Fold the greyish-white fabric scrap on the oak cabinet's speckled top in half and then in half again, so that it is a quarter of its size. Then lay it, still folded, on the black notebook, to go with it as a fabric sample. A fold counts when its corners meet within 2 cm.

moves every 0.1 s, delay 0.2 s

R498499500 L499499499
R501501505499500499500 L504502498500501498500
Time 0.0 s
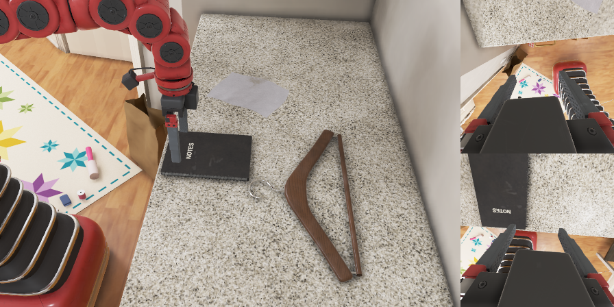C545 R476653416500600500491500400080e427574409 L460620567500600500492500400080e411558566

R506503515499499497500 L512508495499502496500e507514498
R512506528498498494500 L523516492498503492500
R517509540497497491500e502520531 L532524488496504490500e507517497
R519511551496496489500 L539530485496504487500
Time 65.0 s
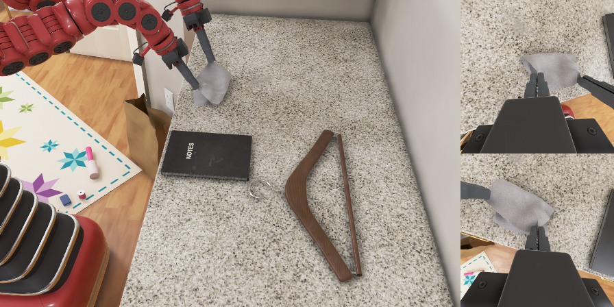C545 R479674499547588508516501401001e402619472 L489670524536588470478476405001e416623543

R525456492500497498500 L523462496503497498500
R529459490500497498500 L525465495503497498500
R532467490501496498500 L529470494502496498500
R534473489 L529478493502496499500e525468473
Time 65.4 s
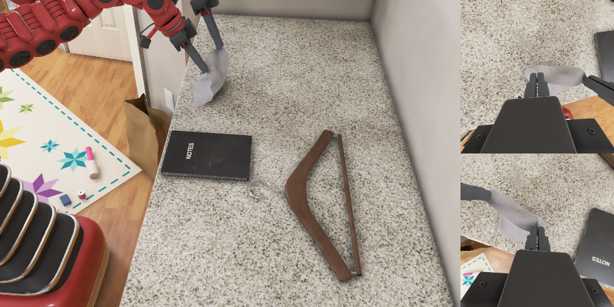C545 R487659497548587509519500402001e408609469 L496658524538588473481479404001e422615540

R533481489501497498500 L528485493502497499500e522470473
R527491491 L523493493502498499500
R519501494501498499500 L516502494502498499500
R511511496 L508513496
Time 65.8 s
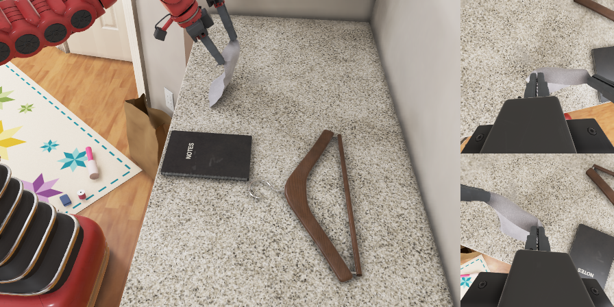C545 R498651494550586511522499402001e419599463 L506651522540589476484481403001e430605533

R503522497501498500500 L502523498501498499500
R497528499500498501500 L496528499501498500500
R491531499500497501500 L489530500500497500500
R486530500 L483530501
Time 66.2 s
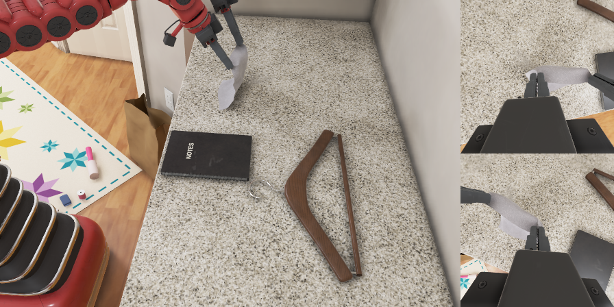C545 R502656492549586512524500403001e424597460 L509656521541589478486482403001e433603529

R481527501500498501500 L479527503500497500500
R479521503500498501500 L477521503500498500500
R478517503500498501500 L477516503
R481512503500498501500 L480511503500499501500
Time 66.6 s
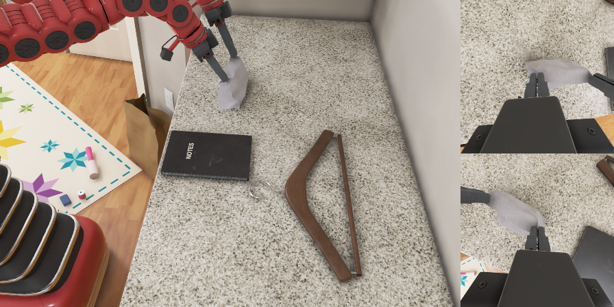C545 R498665493548587513526500403001e421604460 L504665521541589480489483402001e428612530

R487506502 L486507502
hold
L496500500
R498499499
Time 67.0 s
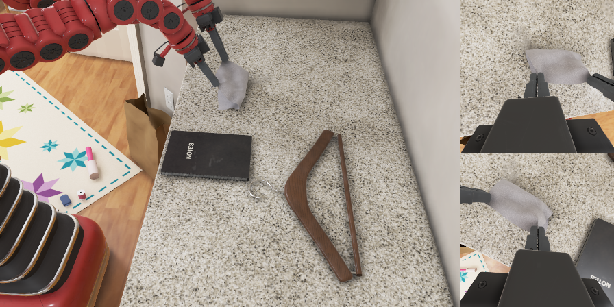C545 R493669494547587514528501404001e416610461 L499669522541589480490483402001e422619534

hold
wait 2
R505496498500499499500 L505497498500499499500
R513494497500498498500 L513495497500498499500
R522493496501497497500 L521493496500497498500
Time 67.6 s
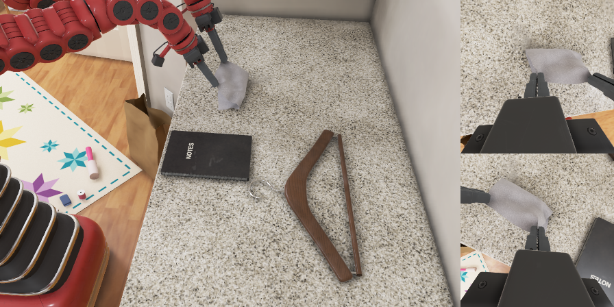C545 R493669494547587514528500404001e416610461 L498669522540589480490483402001e422619534

R528493494502497496500 L526493495500497498500
R531496494502497495500 L529494494500496497500
R531497493502498495500 L529497494
R527500494 L526499494500497498500
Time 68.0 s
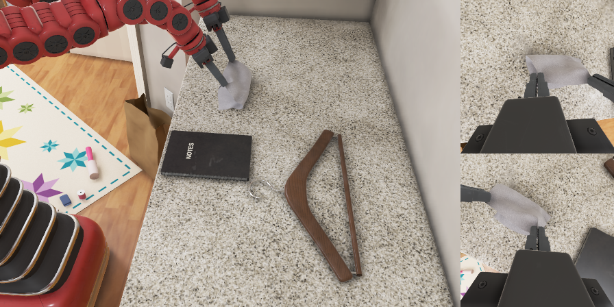C545 R500668493549586516531500405001e421606458 L505668522542589481492482402001e426616531

R522500495 L520501495
R514498497 L512500497501499499500
R505498498
hold
